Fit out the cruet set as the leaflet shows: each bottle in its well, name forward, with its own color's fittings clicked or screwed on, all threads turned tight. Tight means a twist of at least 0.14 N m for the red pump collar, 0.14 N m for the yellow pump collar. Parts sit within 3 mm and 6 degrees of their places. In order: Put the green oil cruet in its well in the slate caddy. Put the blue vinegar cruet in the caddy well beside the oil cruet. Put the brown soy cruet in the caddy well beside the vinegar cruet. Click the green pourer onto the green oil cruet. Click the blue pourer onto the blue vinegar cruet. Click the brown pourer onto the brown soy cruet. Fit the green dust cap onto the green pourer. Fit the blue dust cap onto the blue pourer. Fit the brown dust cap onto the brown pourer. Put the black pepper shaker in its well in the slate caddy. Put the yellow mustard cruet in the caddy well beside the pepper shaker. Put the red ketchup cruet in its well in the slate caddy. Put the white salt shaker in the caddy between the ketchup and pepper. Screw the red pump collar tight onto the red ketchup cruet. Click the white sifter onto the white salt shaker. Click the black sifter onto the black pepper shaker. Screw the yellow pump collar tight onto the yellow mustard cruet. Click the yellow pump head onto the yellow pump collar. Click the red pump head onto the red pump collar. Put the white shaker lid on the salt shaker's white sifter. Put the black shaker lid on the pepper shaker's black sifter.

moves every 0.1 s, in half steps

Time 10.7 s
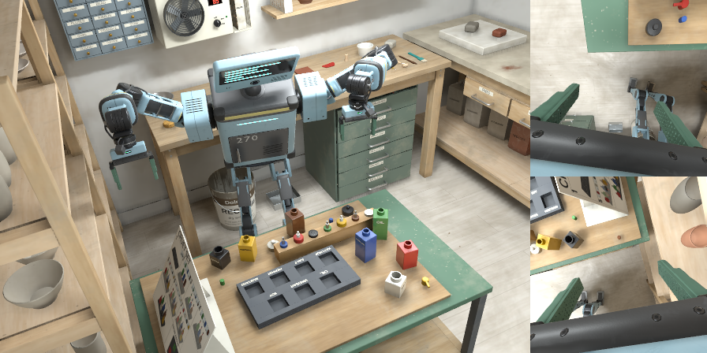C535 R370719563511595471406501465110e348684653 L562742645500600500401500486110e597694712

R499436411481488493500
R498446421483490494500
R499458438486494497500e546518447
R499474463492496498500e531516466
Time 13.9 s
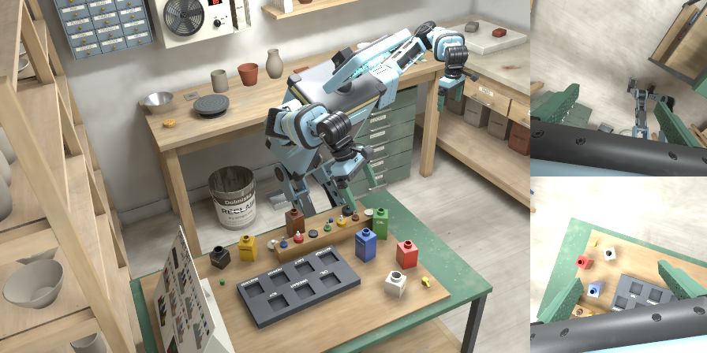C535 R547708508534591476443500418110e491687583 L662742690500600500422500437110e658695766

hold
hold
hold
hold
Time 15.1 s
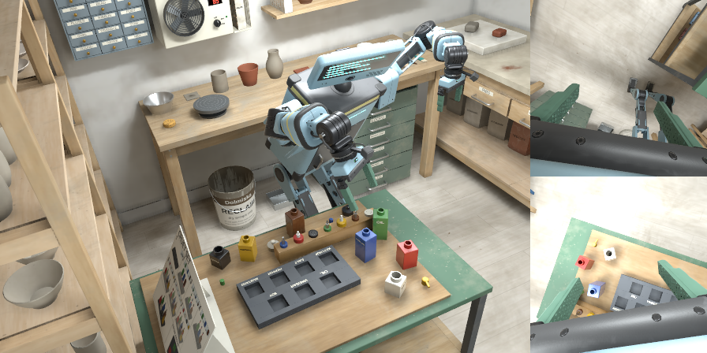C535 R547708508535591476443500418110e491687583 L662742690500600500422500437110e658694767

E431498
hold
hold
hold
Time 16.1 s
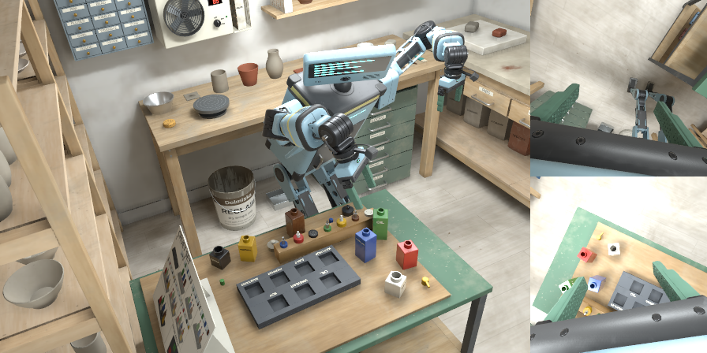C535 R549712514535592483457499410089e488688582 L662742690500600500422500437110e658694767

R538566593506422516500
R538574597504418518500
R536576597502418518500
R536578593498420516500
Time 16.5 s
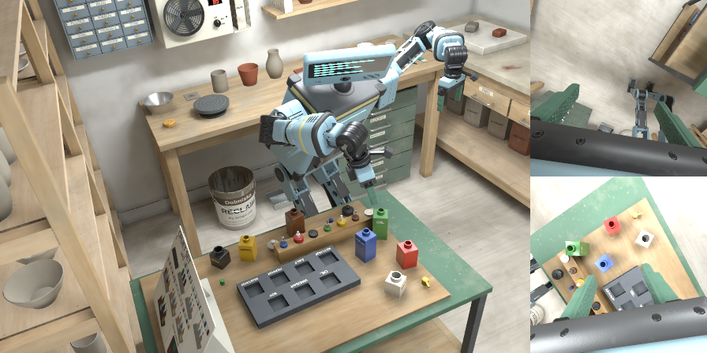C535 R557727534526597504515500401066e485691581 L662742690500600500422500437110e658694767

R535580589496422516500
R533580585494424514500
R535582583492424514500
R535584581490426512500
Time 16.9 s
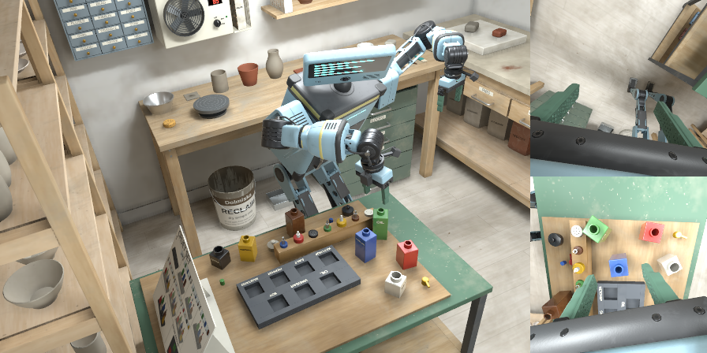C535 R564745553510599509567500426066e488693579 L662742690500600500422500437110e658694767

R535586579488428510500
R533586575486430508500
R529584566488436506500e532528485
R521572546492456504500e524536482
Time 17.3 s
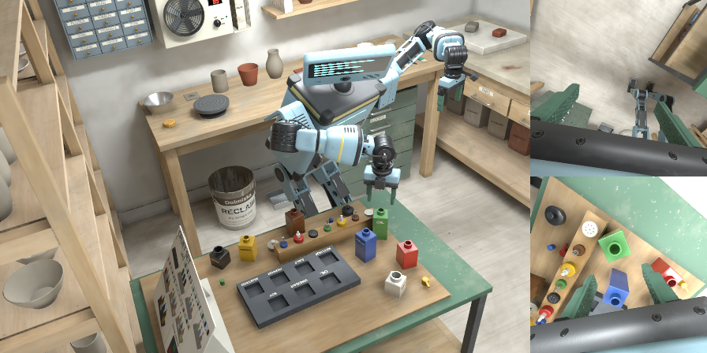C535 R571764569500600502595500470066e495697577 L662742690500600500422500437110e658694766

R512556524496476502500
R504532510498490500500
hold
R500500500
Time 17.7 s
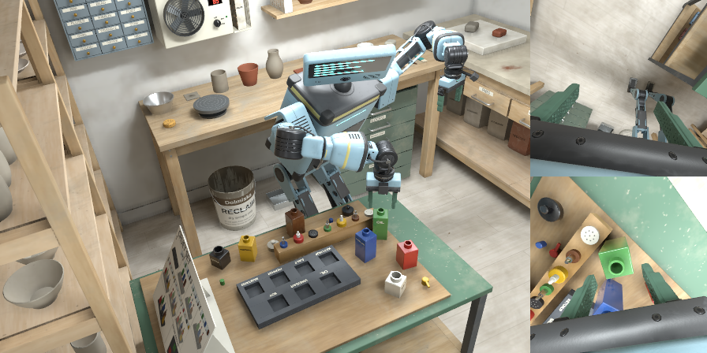C535 R572772573500600500598500481066e497701575 L662742690500600500422500437110e658694766

hold
hold
hold
R498520504500498500500
R496542508500498498500
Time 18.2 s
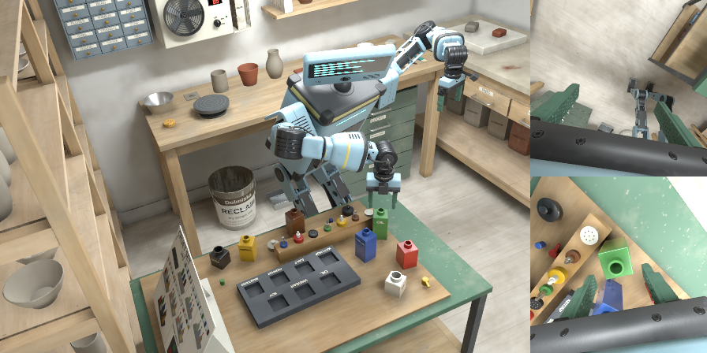C535 R572773573500600500598500481066e497701575 L662742690500600500422500437110e658694767

R496554506
R500552502e504532488
R500550500e504540486
R500544500500500500460e502536488
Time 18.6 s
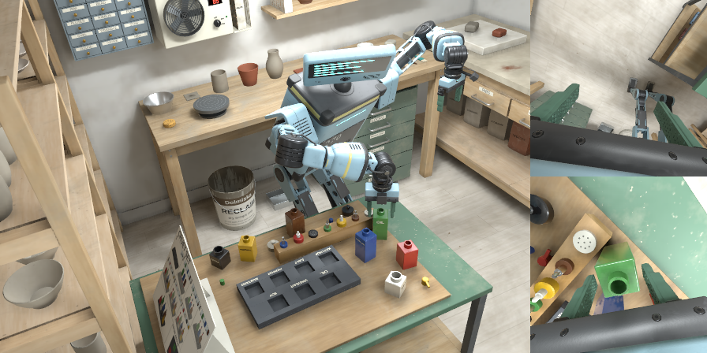C535 R572784574500600500598500482066e498708572 L662742690500600500422500437110e658695767

R500526500500500500460
R500508500500500500460
R500502500500500500460
R500496500500500500490
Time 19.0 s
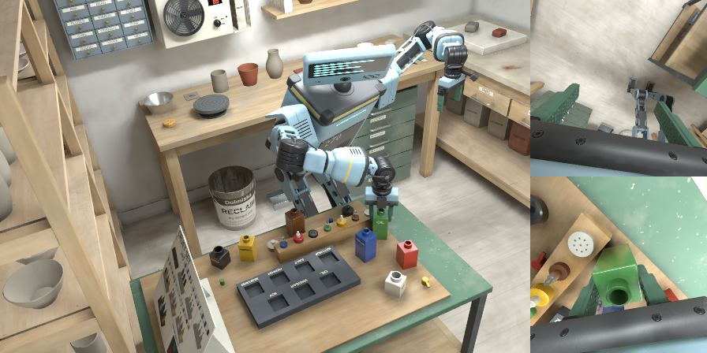C535 R572787574500600500598500482052e498710572 L662742690500600500422500437110e658695767

R500474500500500500490
R500444500500500500490
R500422500500502500500
R496412496500506500500
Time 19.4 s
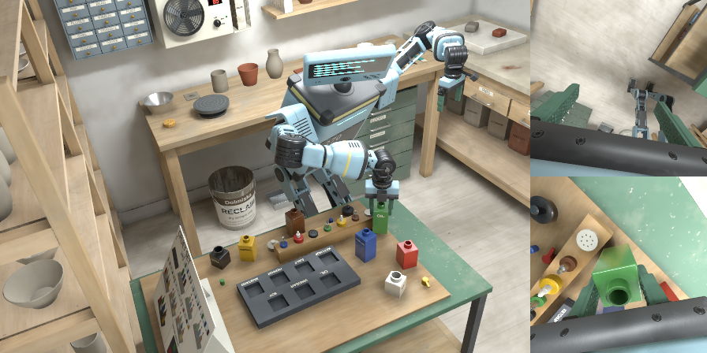C535 R572778574500600500598500481052e497706573 L662742690500600500422500437110e658695766

R480414480500526500500
R465416461500548500500
R451426447500568500500
R443436439500580500500e452488509
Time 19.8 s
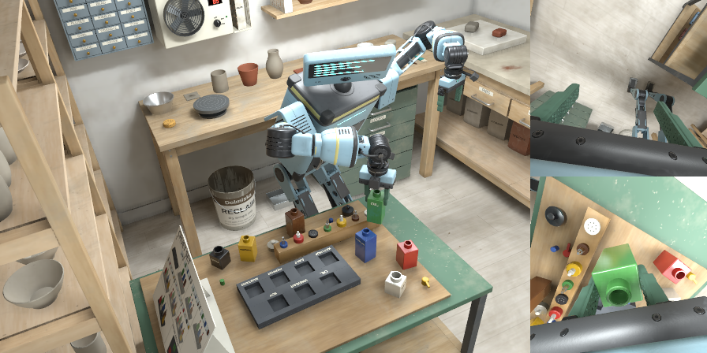C535 R565760566500600500587500450052e489699576 L662742690500600500422500437110e658695767

R441450435500584500500
R441460433500584500500
R441474435500582502500
R441486435500582502500
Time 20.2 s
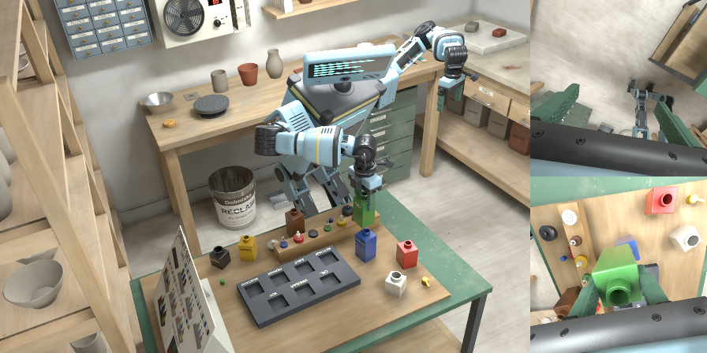C535 R552752552500600500541500409052e480698578 L662742690500600500422500437110e658694767

R439504435500584500500
R441518435500584500500
R439534435500584500500
R441546435500584502500
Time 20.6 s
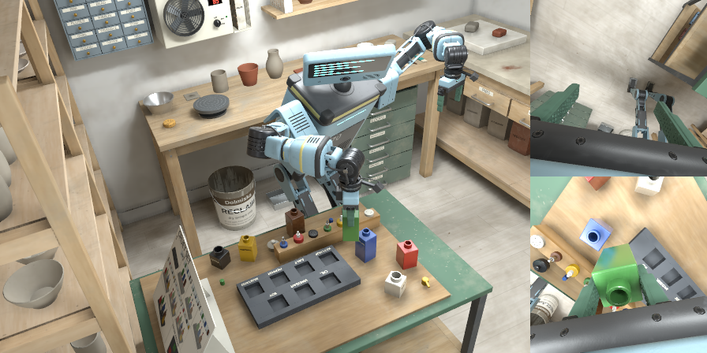C535 R540755538501600500479501402052e474700578 L662742690500600500422500437110e658694767

R441554435500584502500
R443558435500584500500
R441562437498582500500
R445562441498576502500
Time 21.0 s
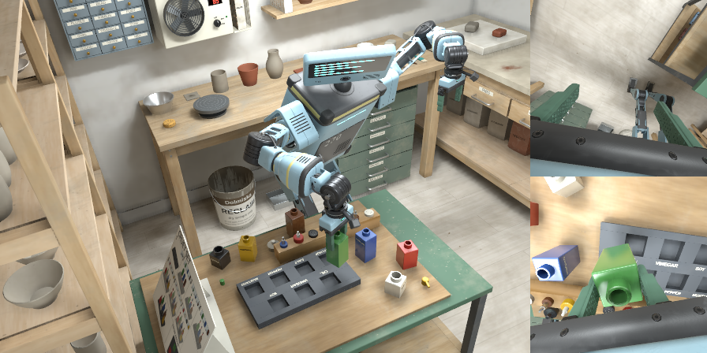C535 R527768523501600501425501434052e472705577 L662742690500600500422500437110e658694767

R461556459500554502500
R478546478500530500500
R492526492498512500500
hold
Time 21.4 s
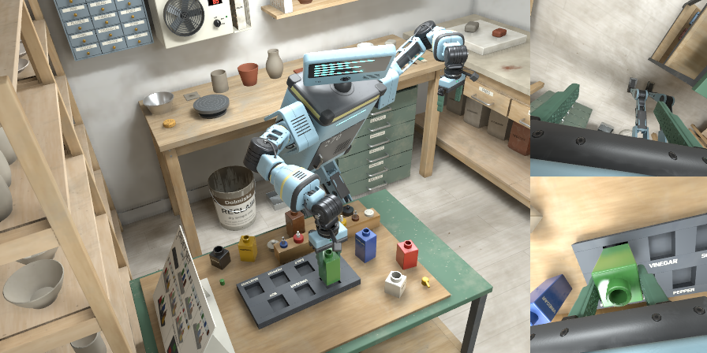C535 R521778517500600500410500457052e472709575 L662742690500600500422500437110e658694767

R502498502500500500500
hold
R500500500
R502506500
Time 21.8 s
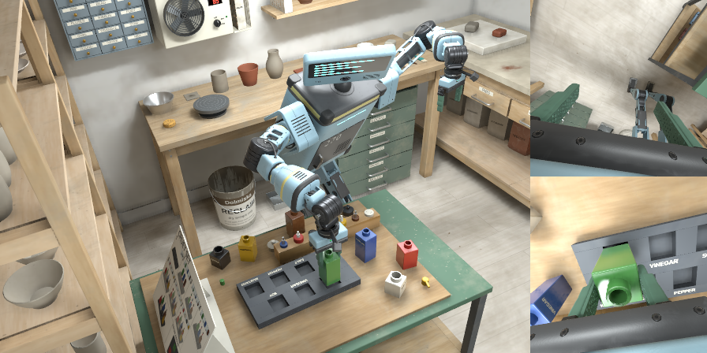C535 R521779517500600500410500457052e472710575 L662742690500600500422500437110e658694767

R504512502498502500500
R504516502
R500516500
R498522500
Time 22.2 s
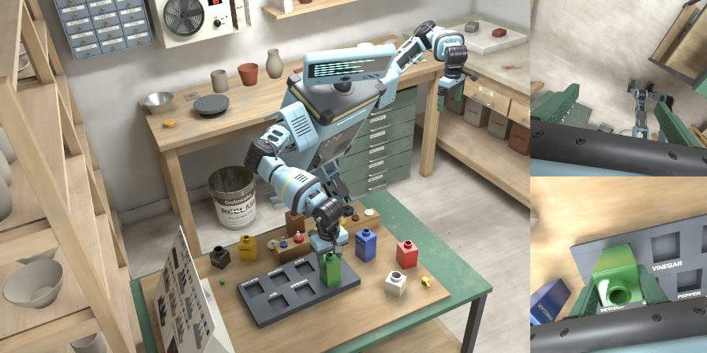C535 R522782517500600499409500458052e473710575 L662742690500600500422500437110e658694767

R500526500
R500516500
hold
hold
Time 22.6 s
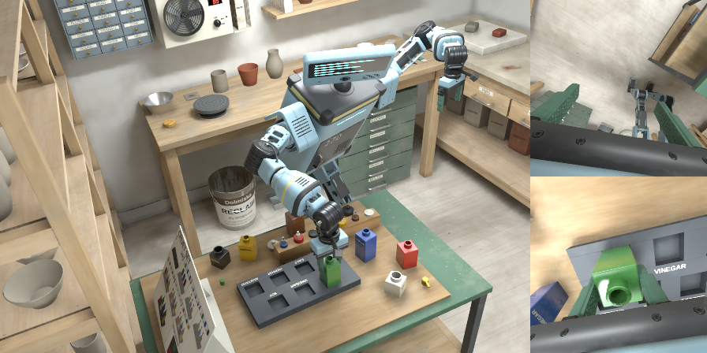C535 R522785517500600499409500458052e473712574 L662742690500600500422500437110e658694767

R500502500500500500510
hold
hold
hold
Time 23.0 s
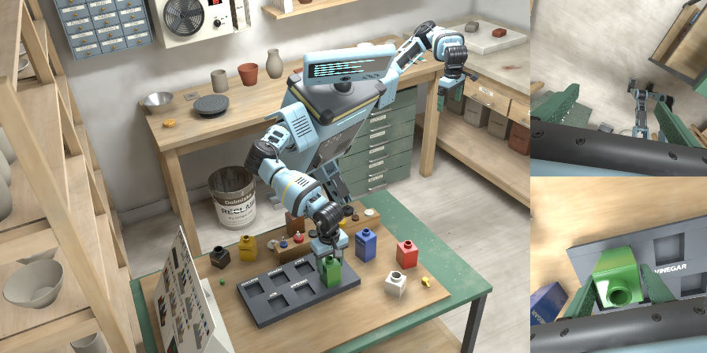C535 R522786517500600499409500458062e473712574 L662742690500600500422500437110e658694767

R500482502
R500450502e492488506
R508426506500490500504
R522420518502470500500
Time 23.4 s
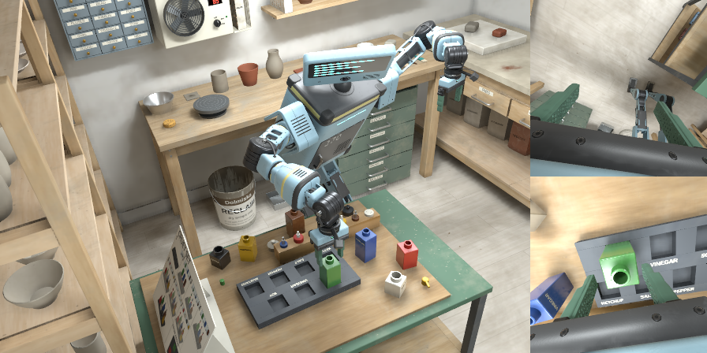C535 R523774518500600499412500453066e472709575 L661742690500600500422500437110e658694767

R539436535502446500500
R553468547500424500500
R559490555500412500500
R563498557500410500500
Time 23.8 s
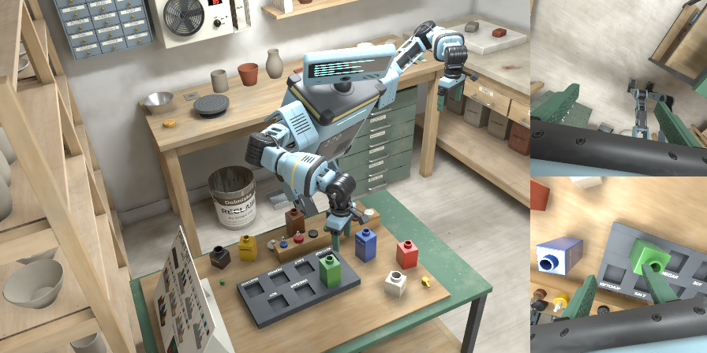C535 R534768529500600500452500412066e473705576 L662742690500600500422500437110e658694767

R563500555502410500500
R563500555502408500500
R563502557500408500500
R561506557500408500500
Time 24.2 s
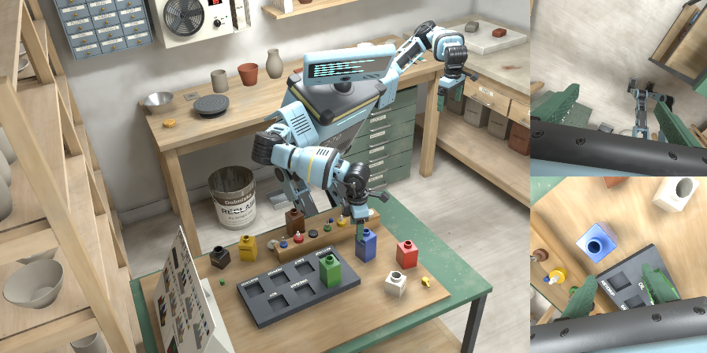C535 R548768541500600500519500402066e478704576 L662742690500600500422500437110e658694766

R555516551500420500500
R541530537500440500500
R526530522502462500500e514516492
R510516510
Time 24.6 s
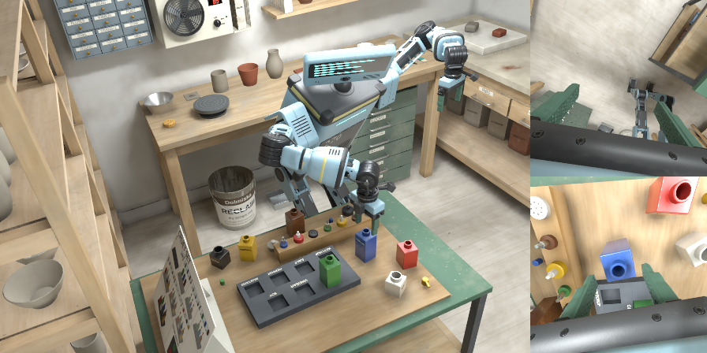C535 R555773548499600500555501417066e484705574 L662742690500600500422500437110e658694766

hold
hold
hold
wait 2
R498500498
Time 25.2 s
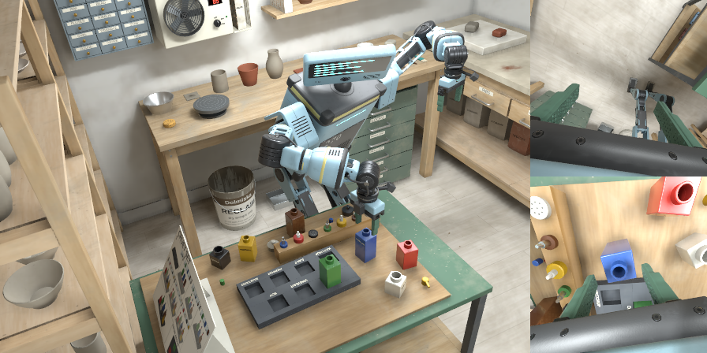C535 R555773548500600501555501416066e484706574 L662742690500600500422500437110e658695767

hold
hold
hold
R502518500
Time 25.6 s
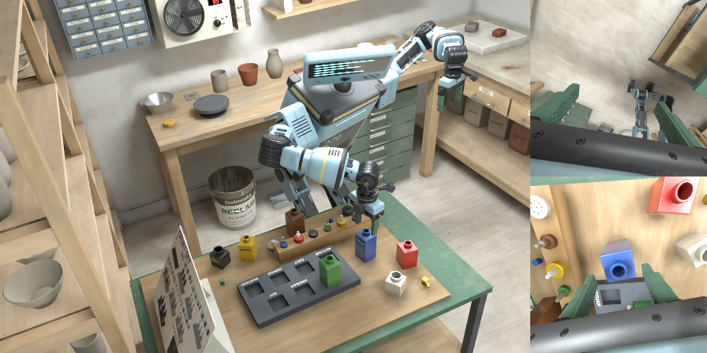C535 R555773548500600500555500416066e484706574 L662742690500600500422500437110e658695767

R502538500498500498500
R500548500
R500546500
R500544500
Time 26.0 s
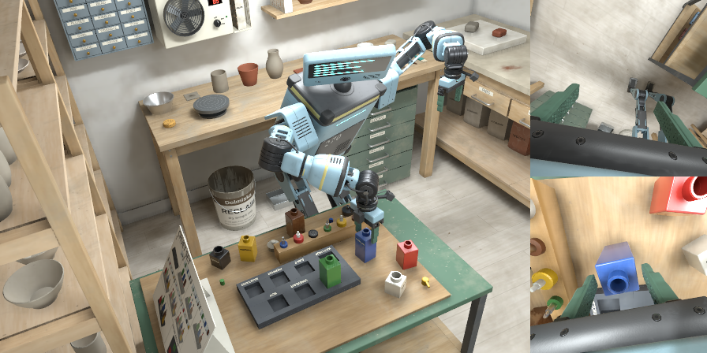C535 R555783548501600500555500416066e484709573 L662742690500600500422500437110e658695767

R500540500500500500460
R500524500500500500460
R500508500500500500460
R500502500500500500490
R500498500500500500490
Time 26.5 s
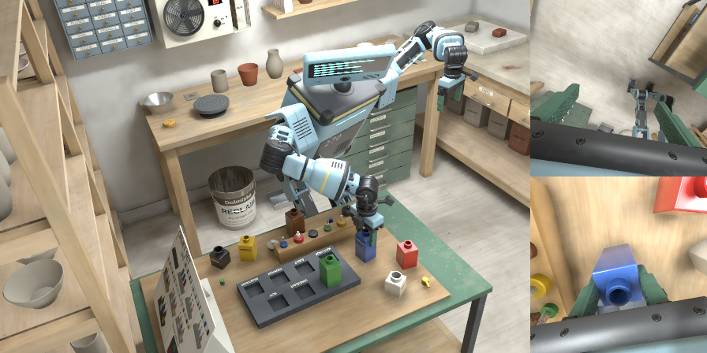C535 R555787548500600500555500416052e485711572 L662742690500600500422500437110e658695767

R500472500500500500490
R500442500500502500500
R494418494500508500500
R478412486500520500500
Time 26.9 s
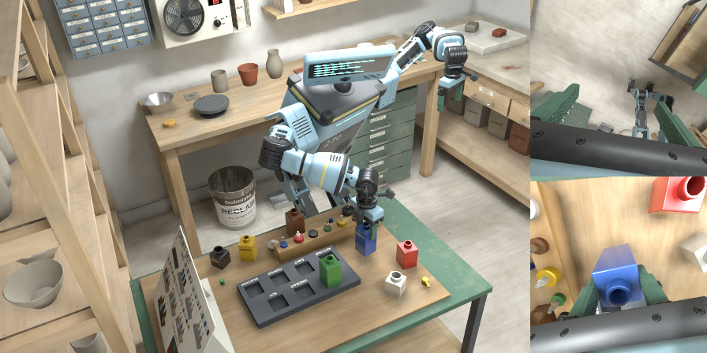C535 R555777548500600500553500415052e484707574 L662742690500600500422500437110e658695766

R455414467500540500500
R433420451500558500500
R421426443500568500500
R419428441500572500500e464494511
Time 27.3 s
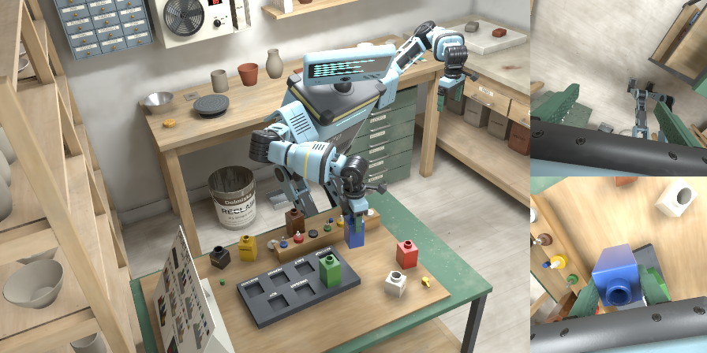C535 R542760538500600500516500401052e475702577 L662742690500600500422500437110e658695767

R417432441500574500500
R415436439500576500500
R411446435500578500500
R411462435500580502500
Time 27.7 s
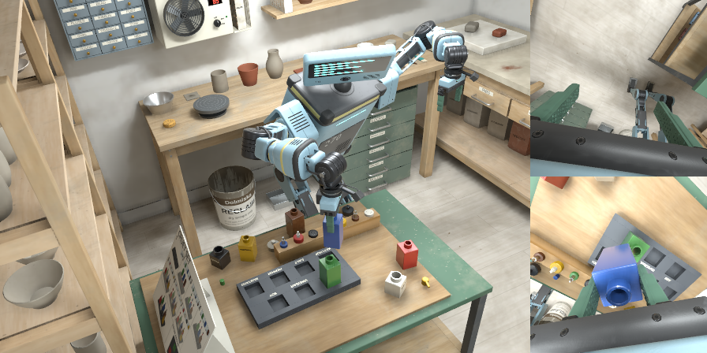C535 R523746525501600500460501408052e470701579 L662742690500600500422500437110e658694767

R417508437500576502500
R425552443498568502500
R433586451498558502500
R445596459500548500500
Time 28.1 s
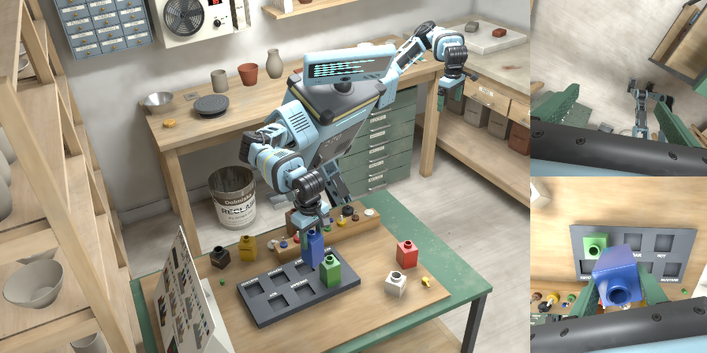C535 R507755512500600500420500440052e467705578 L662742690500600500422500437110e658695767

R458594469500536500500
R472584480498524500500
R486570490498514500500
R494556496
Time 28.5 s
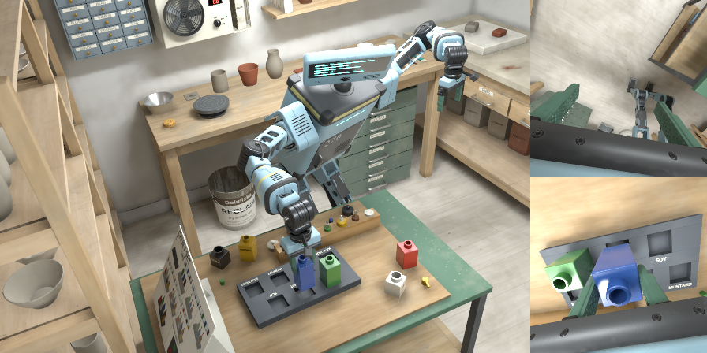C535 R500774507501600500409500458052e466713576 L662742690500600500422500437110e658695767

R500530500
hold
hold
hold
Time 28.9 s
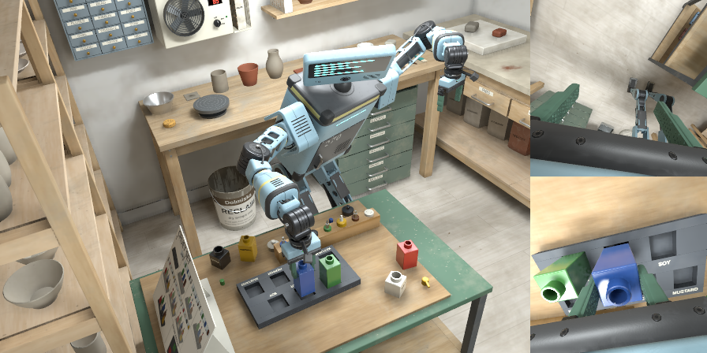C535 R500778507501600499409500458052e466714576 L662742690500600500422500437110e658694767

hold
hold
R500506500
R500514498502498502500
R500518500
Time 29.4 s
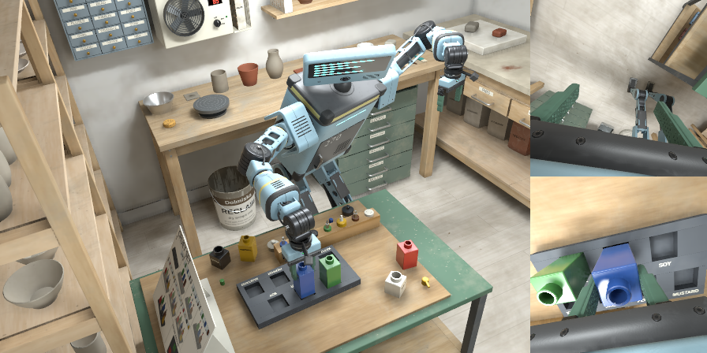C535 R500780507500600501410500457052e467715576 L661742690500600500422500437110e658694767

R502518500500500500500
R500522500
R500524500
R500516500
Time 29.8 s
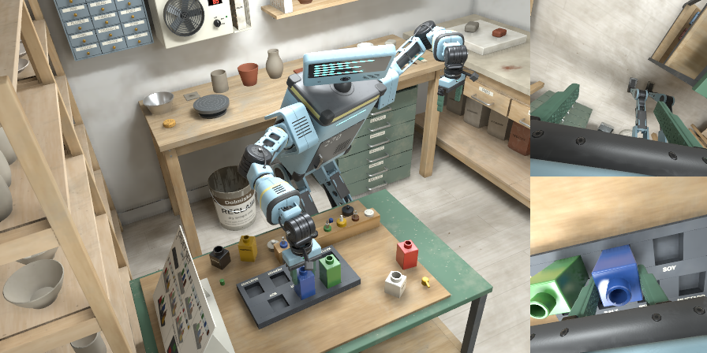C535 R500785507500600500410500457052e467716575 L661742690500600500422500437110e658694767

hold
hold
R500502500500500500510
hold
hold
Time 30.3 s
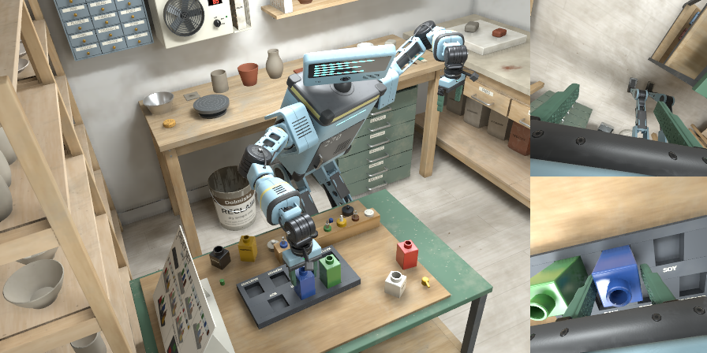C535 R500785507500600500410500457062e467717575 L662742690500600500422500437110e658694767

hold
R500484500
R500456500
R500436518500500500504
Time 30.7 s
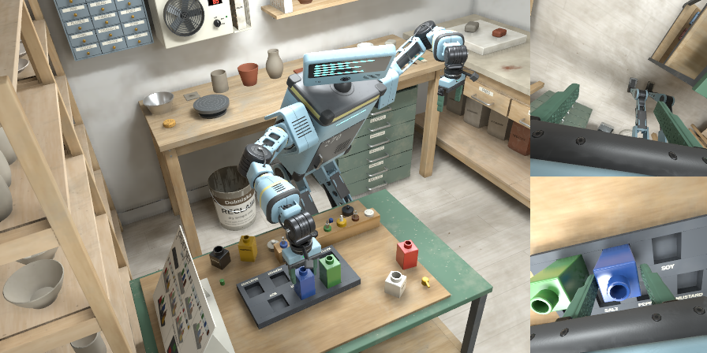C535 R500781507500600500410500457062e467715575 L662742690500600500422500437110e658694767

R497432548500498500500
R493444578
R492464602500498500500
R492480614502496500500
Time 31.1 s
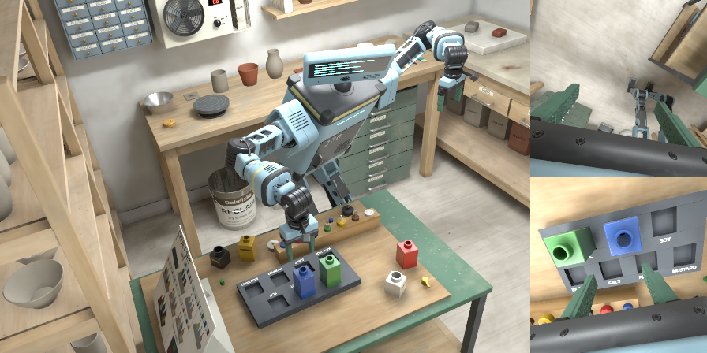C535 R499769522500600499410500456066e452713583 L662742690500600500422500437110e658694767

R492486618
R492490618502496500500
R494494620
R492500620502496502500
